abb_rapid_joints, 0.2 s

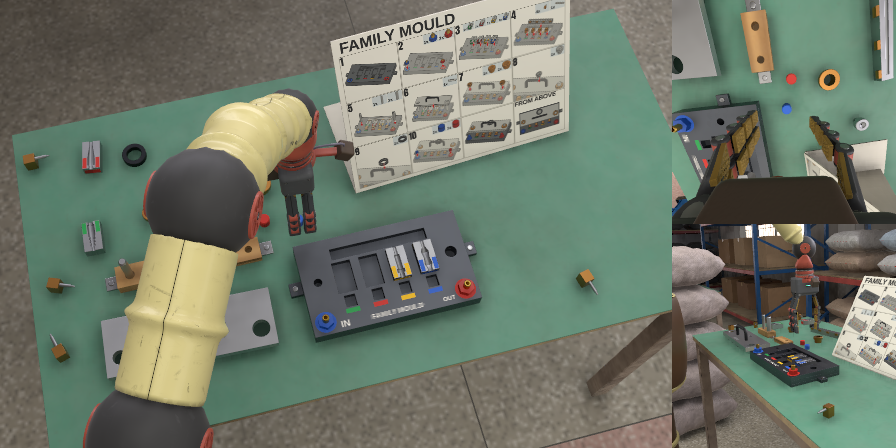R joints 46 32 30 80 -1 37 -112, 460 -456 91, -1 -1 -100, 92 -40 -1, 78. Torso joints 284. Base. Camera -99 -149 1433, 33 -23 -91, -56 -83 1
MoveAbsJ [46.4,32.2,29.7,80.4,-1.3,37.5,-111.6], vmax, fine, tool0;
g_MoveTo 77.5;
Set_torso [283.9];
Set_base [0.0,0.0,0.0];

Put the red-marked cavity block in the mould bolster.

MoveAbsJ [40.7,33.3,29.2,79.0,-0.4,38.1,-105.6], vmax, fine, tool0;
